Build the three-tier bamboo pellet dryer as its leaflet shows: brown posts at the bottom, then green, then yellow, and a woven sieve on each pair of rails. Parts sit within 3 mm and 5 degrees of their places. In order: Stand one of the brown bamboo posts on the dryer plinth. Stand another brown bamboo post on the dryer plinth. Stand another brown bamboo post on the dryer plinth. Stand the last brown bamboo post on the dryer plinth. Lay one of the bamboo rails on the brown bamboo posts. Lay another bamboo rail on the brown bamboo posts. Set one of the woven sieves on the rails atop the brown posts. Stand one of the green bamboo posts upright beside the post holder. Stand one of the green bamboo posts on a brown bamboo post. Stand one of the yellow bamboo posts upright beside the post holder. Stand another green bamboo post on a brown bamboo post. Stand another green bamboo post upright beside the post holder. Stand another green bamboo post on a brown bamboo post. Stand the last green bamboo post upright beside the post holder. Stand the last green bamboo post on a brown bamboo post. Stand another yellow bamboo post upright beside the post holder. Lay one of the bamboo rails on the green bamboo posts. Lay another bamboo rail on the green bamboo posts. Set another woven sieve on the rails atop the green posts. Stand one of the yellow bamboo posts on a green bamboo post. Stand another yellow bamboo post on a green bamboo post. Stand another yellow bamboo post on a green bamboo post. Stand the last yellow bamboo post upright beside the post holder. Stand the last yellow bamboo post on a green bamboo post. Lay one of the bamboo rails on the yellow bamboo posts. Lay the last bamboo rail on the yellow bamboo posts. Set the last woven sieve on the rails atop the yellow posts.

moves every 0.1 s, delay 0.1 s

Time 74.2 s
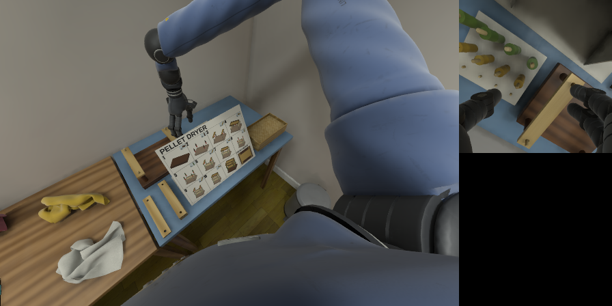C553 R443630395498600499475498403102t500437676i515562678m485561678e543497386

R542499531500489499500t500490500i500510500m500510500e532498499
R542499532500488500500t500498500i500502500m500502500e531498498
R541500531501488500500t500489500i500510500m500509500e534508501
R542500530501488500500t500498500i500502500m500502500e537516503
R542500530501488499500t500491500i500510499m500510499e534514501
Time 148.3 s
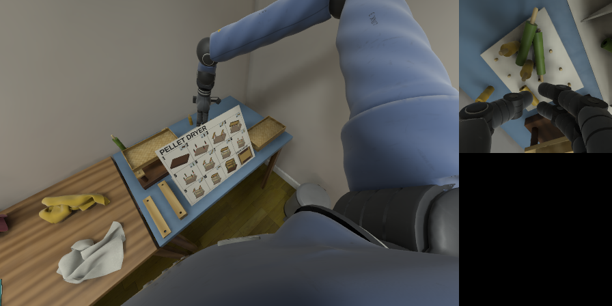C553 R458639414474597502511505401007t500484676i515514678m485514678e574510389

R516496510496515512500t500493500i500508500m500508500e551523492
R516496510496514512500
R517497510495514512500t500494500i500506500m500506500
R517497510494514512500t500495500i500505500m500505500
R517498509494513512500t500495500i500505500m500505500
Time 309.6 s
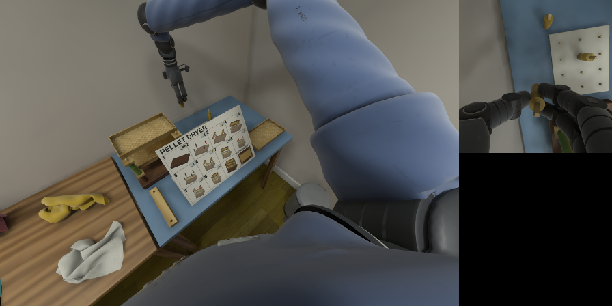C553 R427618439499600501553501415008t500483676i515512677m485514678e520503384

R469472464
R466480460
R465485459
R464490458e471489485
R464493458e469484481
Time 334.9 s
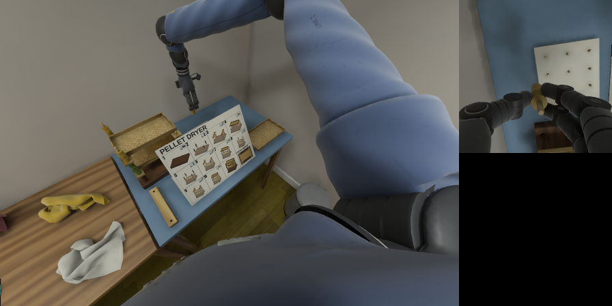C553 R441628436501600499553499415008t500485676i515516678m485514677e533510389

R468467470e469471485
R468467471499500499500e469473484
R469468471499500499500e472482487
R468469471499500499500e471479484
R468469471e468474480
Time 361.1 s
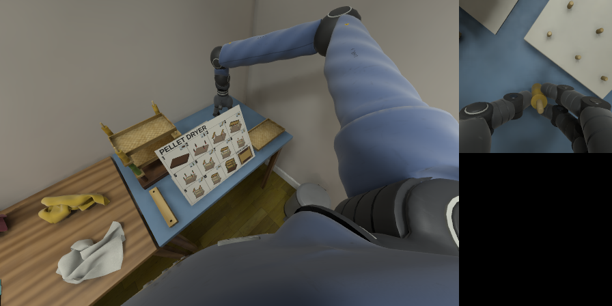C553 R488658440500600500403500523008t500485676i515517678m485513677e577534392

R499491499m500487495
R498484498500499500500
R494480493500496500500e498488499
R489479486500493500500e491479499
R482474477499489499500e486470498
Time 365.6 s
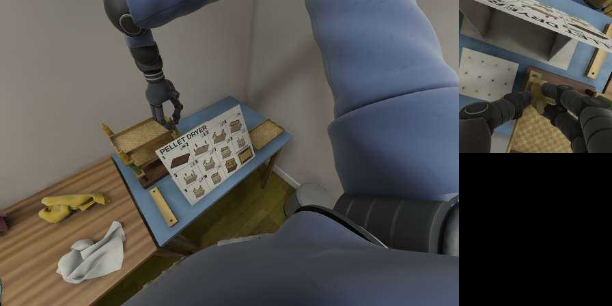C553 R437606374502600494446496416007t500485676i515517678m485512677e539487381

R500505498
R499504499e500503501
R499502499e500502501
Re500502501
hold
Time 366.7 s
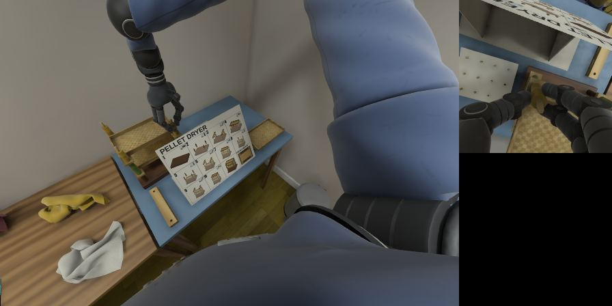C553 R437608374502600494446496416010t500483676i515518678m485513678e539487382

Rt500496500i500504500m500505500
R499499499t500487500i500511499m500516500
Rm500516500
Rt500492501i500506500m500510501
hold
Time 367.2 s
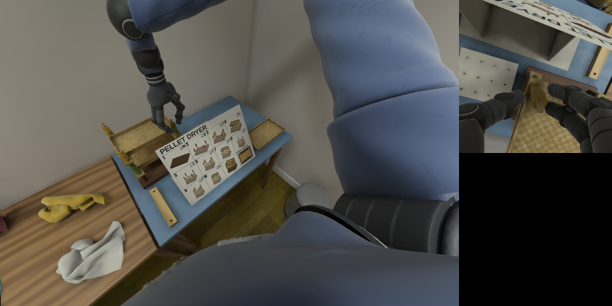C553 R437608374502600494446496416035t500471676i515528678m485528678e538487382

R500493498
R500482498m500499500
R499471496500501500500
R498463492e505480490
R497466482500502500500t500498500i500501500m500501500e503480490
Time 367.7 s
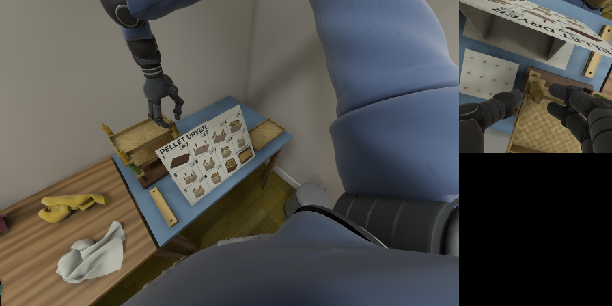C553 R437599373502600494445496416036t500470677i515529678m485529678e540484380

R497478468501503500500e499488494
R496491455501504500500t500497500i500503500m500503500e494496497
R496500448501505499500e490500499
R495504445501506500500t500497500i500503500m500503500e486502499
R495504444501506500500e484502500
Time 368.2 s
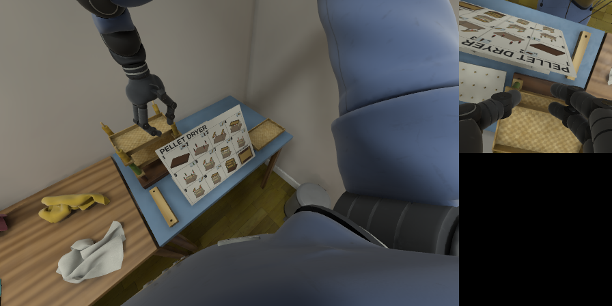C553 R436592355501600496440498420041t500467677i515531678m485531678e538477376

R496504442500506500500t500497500i500503500m500503500e480502499
R495504443500506500500e477502498
R495505444500506500500t500497500i500503500m500503500e474502496
R496505444500506500500
R496505444501505500500t500497500i500503500m500503500
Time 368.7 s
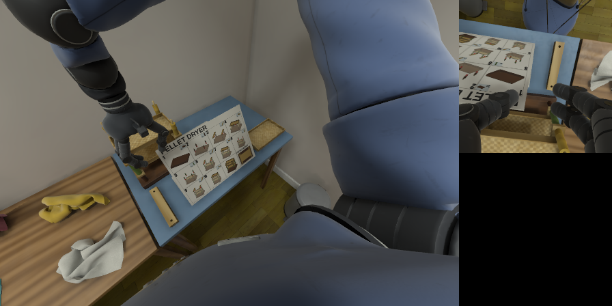C553 R434595322501600499430500428049t500463677i515535678m485535678e525476374

R495506444501505501500
R495512450500505501500t500498500i500503500m500503500e465506492
R497523462500504500500e467513496
R499536476e471524503
R499547489499501500500e476533509
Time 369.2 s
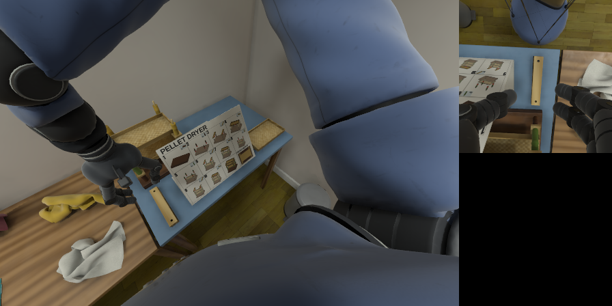C553 R432604298500600501424501434055t500461677i515538678m485538678e505478369

R500553497e479539511
R500554498e481541511
R500554498e481543510
R499554498e482543509
R499553499e484543508
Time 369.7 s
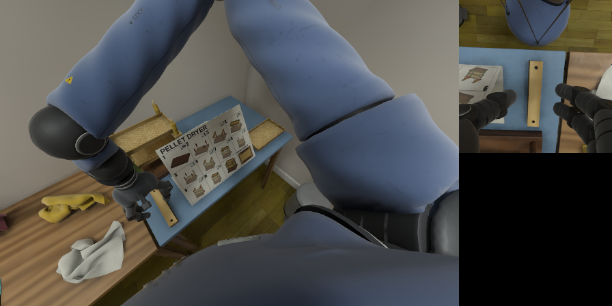C553 R432634296501600500424500435055t500461677i515538678m485538678e492499372

R500550499e486541506
R500541499e490534505
R500531498e493525503
R500518499
R500506499
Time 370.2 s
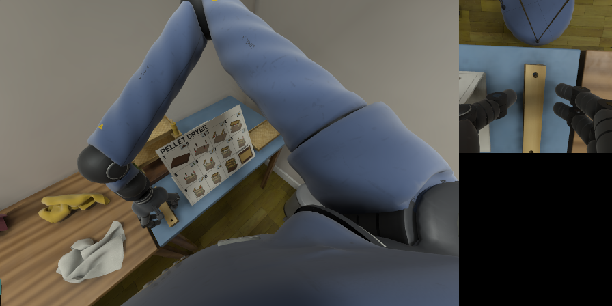C553 R432656296501600500424500435055t500461677i515538678m485538678e483518374

hold
R500499499
hold
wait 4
R499509499
R500517498
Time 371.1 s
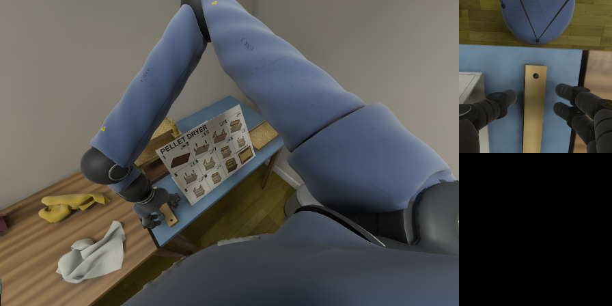C553 R432657296500600500424500435055t500461677i515538678m485538678e483519375

R500518498
R499514499t500505500i500495500m500495500
R499508498t500506500m500494500
R500502498i500494500
R500500499t500506500i500494500m500494500
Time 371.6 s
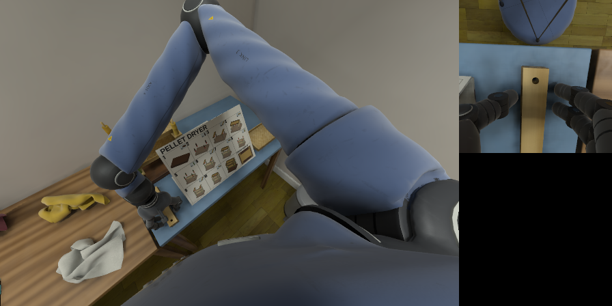C553 R432665296500600500424500435049t500464677i515535678m485535678e481526375

Rt500506500i500494500m500494500
Rt500506500i500494500m500494500
Rt500501500i500494500m500494500
Ri500494500m500494500
Rt500502499i500499499m500499499
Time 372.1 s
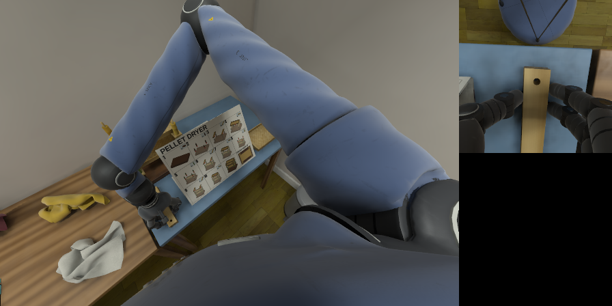C553 R432665296500600500424500435034t500471677i515528678m485528679e481526375

Rt500512497i500495498m500495498
Rt500520493i500490496m500490496
Rt500524491i500484495m500484495
hold
Rt500521492i500483494m500483494
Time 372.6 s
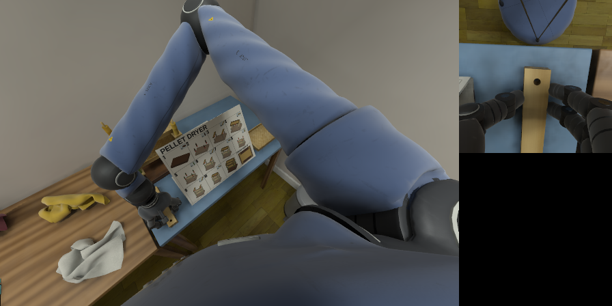C553 R432665296500600500424500435030t500474676i515526678m485526678e481526375

hold
hold
R500490499
R500479499
R499466499e510474501
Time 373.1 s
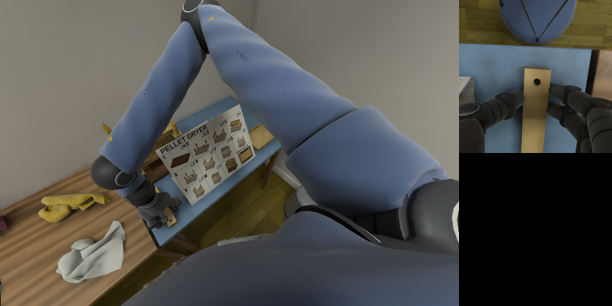C553 R433664296500600500424500435030t500474676i515526678m485526678e482525375

R500457499e513465500
R500449499e516459498
R499446500e519458497
R499444500e522457497
R499443501e524458496
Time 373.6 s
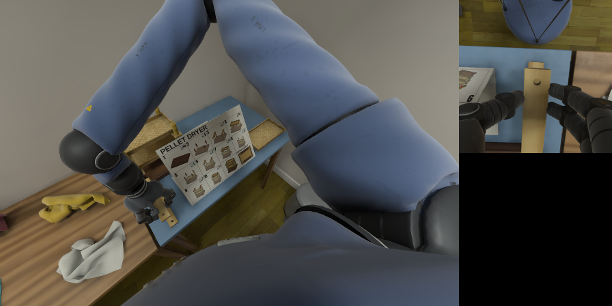C553 R433641296500600500424500435030t500474676i515526678m485526678e488506374

R499444504e527460496
R499446510e531464497
R498447518e536467499
R497452526e538472500
R496458535e540478503
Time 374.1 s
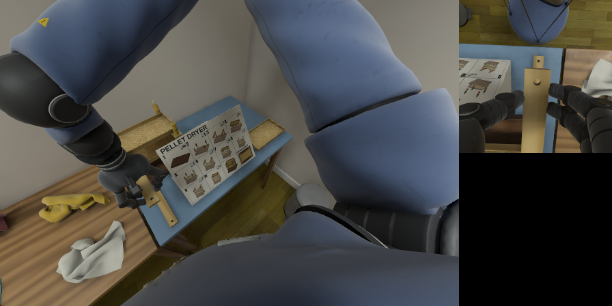C553 R432611301500600500424500435030t500474676i515526678m485526678e503484372

R496466542500499500500e538484503
R496475548e535490504
R496482551500499499500e530495505
R496490552500499499500e524500506
R495494554e520502506
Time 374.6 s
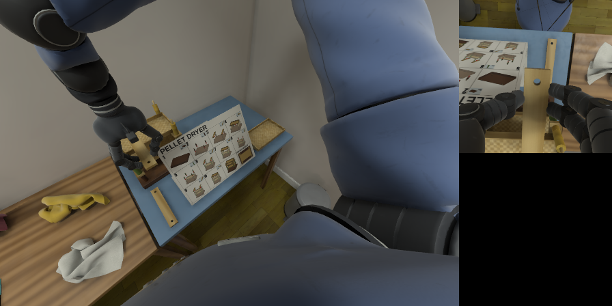C553 R430594325500600499425499434030t500474676i515526678m485526678e523476373

R496497555501499500500e517503506
R496498554e514504505
R496498554e511504504
R496498553501499500500e508504503
R496499546e504504503
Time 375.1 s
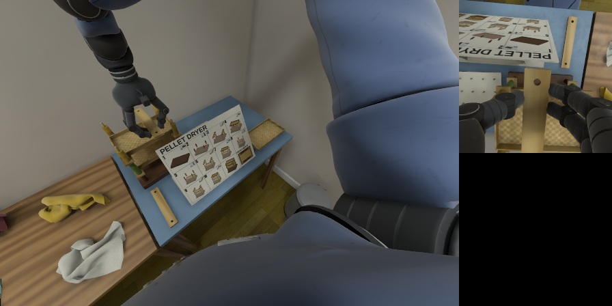C553 R428592355500600498426499433030t500474676i515526678m485526678e531478376

R496501536e501504503
R498503523501500500500e500505503
R499505510e499505503
R499504502
hold
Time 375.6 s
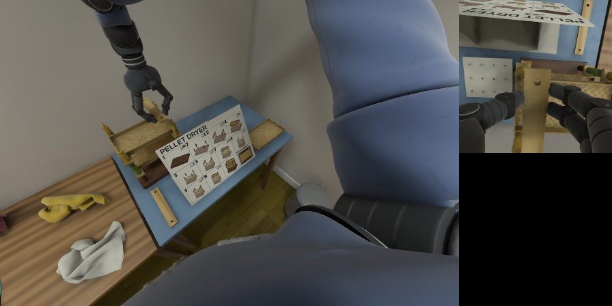C553 R427594373500600498427498432030t500474676i515526678m485526678e532480377

R499499498
hold
R500499500
R506500504501500501500
R512501508501500503500
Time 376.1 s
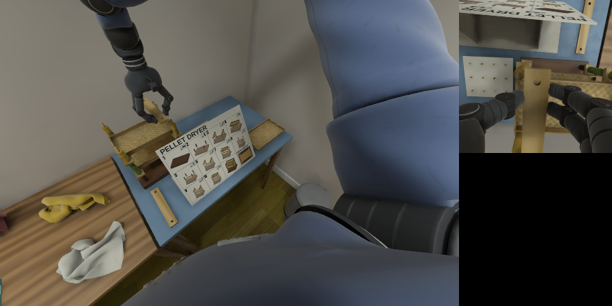C553 R427594373500600498427499432030t500474676i515526678m485526678e532480377

R514502510
R512503509500501502500
R505502504
R500500500
hold
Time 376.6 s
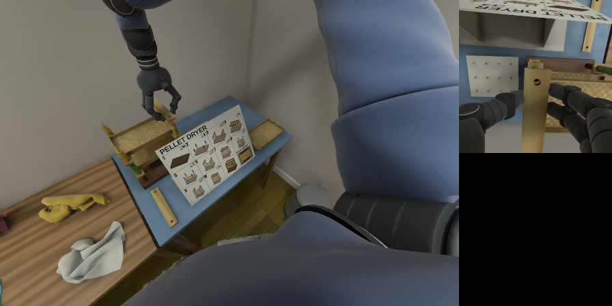C553 R432596378496600499426496433030t500474676i515526678m485526678e541482379

hold
hold
R500501499
R500503499
R499504499
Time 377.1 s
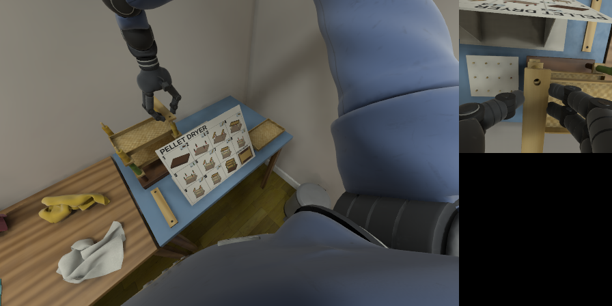C553 R433596378496600499426497433030t500474676i515526678m485526678e541483380

R499504498
R499504498
R500504498
R500504498
R500504499
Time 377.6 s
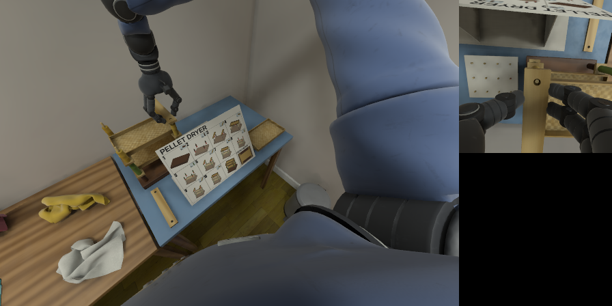C553 R433599378496600499426497433030t500474676i515526678m485526678e541484380

R499503499
R499503499e499501500
R499504498
R499504498
R499503499
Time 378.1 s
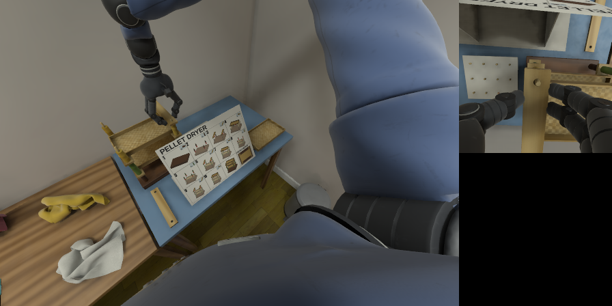C553 R433602378497600499426497433030t500474676i515526678m485526678e540485381

R500503499
hold
R499501498
hold
Rt500520493m500482494
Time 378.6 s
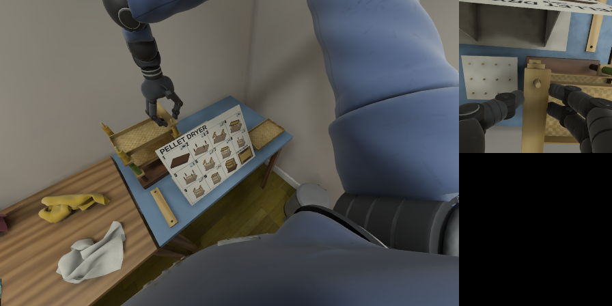C553 R433603378496600499426497433030t500474676i515526678m485526678e540486381

Rt500515495i500487496m500487496
Rt500505499i500496499m500495499
R500500499t500499500i500501500m500501500
Rt500498500i500502500m500502500
Rt500497500i500503500m500503500
Rt500496500i500504500m500504500
Rt500491500i500508500m500509500
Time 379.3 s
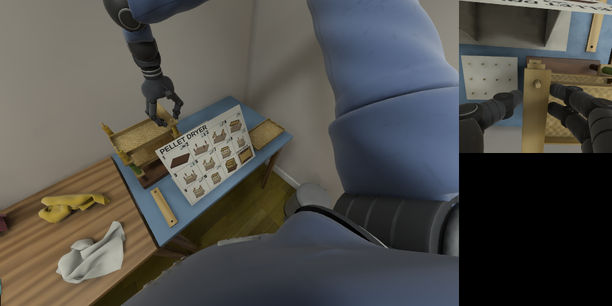C553 R433603378496600499426497433036t500470676i515529678m485529678e540486381

R499498498m500507500
hold
R499498498
R499498498
hold
hold
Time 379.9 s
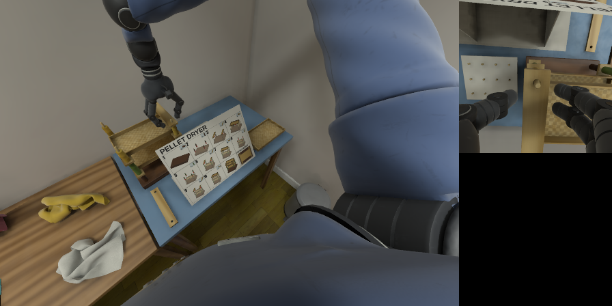C553 R433603378496600499426497433052t500462676i515536678m485536678e540486381

R499494498
R499490498
R499492499
hold
hold
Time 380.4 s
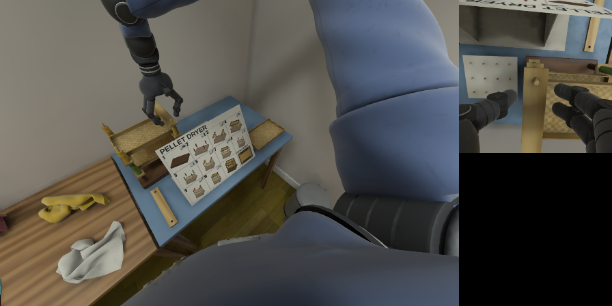C553 R432600378496600499426497433052t500462676i515536678m485536678e540485381

hold
hold
R500499498
R500500498
R500500499
hold
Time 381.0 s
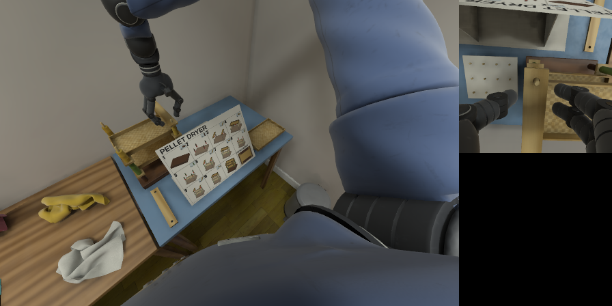C553 R433601378496600499426497433052t500462676i515536678m485536678e540485381

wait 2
Rt500497501i500503501m500503501
Rt500484505i500516504m500516504
Rt500469505i500529504m500529504
Rt500455500i500544500m500545500
Rt500463497i500540496m500540496
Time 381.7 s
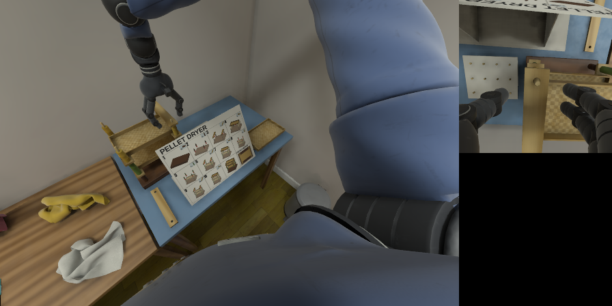C553 R433601378496600499426497433093t500441682i515556682m485556683e540485381

Ri500527496
Rt500489497
Rt500494498i500504499m500504499
hold
R499497496500498500500t500501500i500499500m500498500
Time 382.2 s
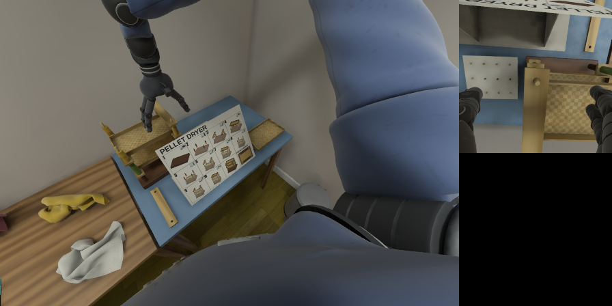C553 R433601378496600499426497433152t500408677i515590678m485590678e540485381

R498493491500495500500t500506502i500496501m500495501
R496490483501491500500t500505500i500495500m500495500
R495488475501487500500t500504500m500496500
R494486470501484500500t500509499i500490499m500491499e493487492
R494485468500482500500t500503501i500498501m500497501e492485491
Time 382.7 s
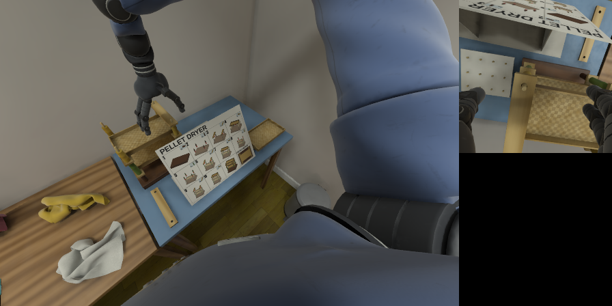C553 R431597370496600499438497422148t500414677i515585679m485584679e539482379

R494485467500481500500t500500499i500499499m500499499
R493486467500481500500t500505499i500495499m500497499
R493487467500482500500t500509499i500490499m500490499
R494487467500482499500t500510500i500489500m500489500
R494486467500481499500t500509500i500488500m500488500e490486489
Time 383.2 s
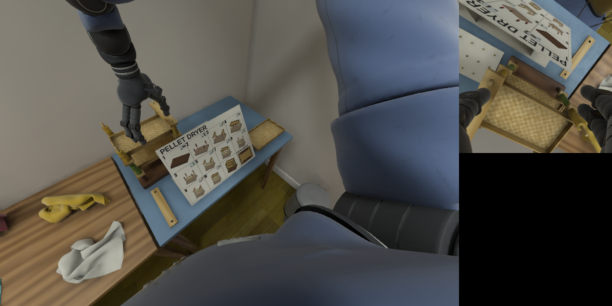C553 R428590353497600499469498405128t500424677i515574678m485574678e534474374

R493485467500481500500i500488500m500488500e491485489
R494486466500482500500t500505500i500488500m500488500e491487490
R494486468500482500500t500506499i500488500m500488500e490488490
R493488468500482500500t500507499i500488500m500488500e489490490
R493488468500482500500t500508500i500489500m500490500e489490489
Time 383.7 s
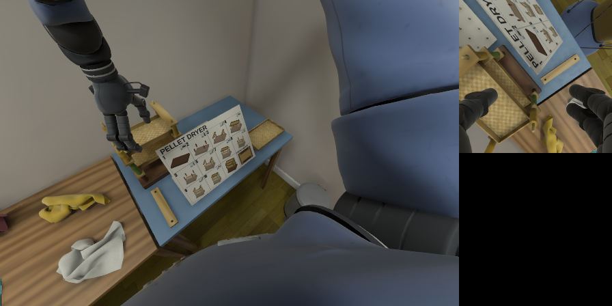C553 R425583335497600500505500400101t500433677i515557678m485557678e528465367

R494489469500481500500t500509500i500488496m500488496
R494492470500481500500t500510500i500495500m500495500
R495496473500482500500t500510500i500494496m500494496
R495499476500482499500t500509500i500495492m500495492
R496504479500481499500t500512492i500495492m500495492
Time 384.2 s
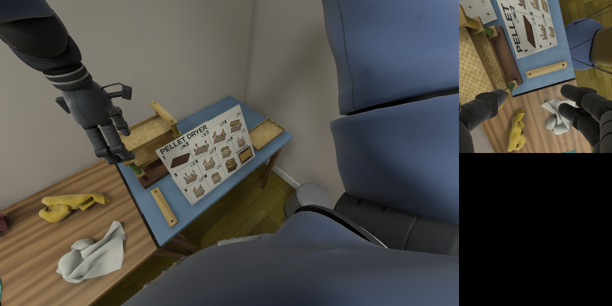C553 R423579320497600500539501408075t500447677i515544675m485544675e522459361

R496508481500481500500t500512488i500496493m500496493e489499496
R497511483500482500500t500512484i500496492m500496492e490501498
R497514485500482500500t500504493i500495493m500495493e489504500
R497518489500482500500t500501497i500496494m500495494e489507503
R498522491500481500500t500499500e488509504
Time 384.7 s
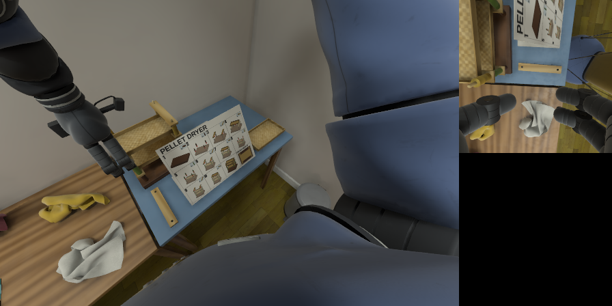C553 R421585312498600500568501427051t500462662i515535662m485536662e515458358

R499525493500481500500t500501498e487511505
R499528496500482500500t500502496e487513506
R500531497500482500500t500502499e487515506
R500533498500481500500t500502502i500497499m500497499e486516507
R499532499500481501500t500501500i500501500m500500499
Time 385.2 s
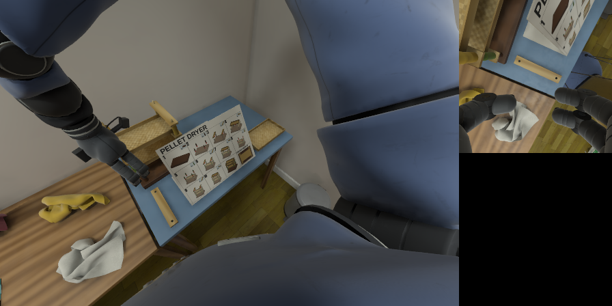C553 R421601310499600499590500456048t500463660i515534660m485534660e507464360

R499532498500482501500i500500499
R500533498501482500500i500501500
R500532498501482500500t500500499
R499532498500482500500e485516503
R500532499500481500500
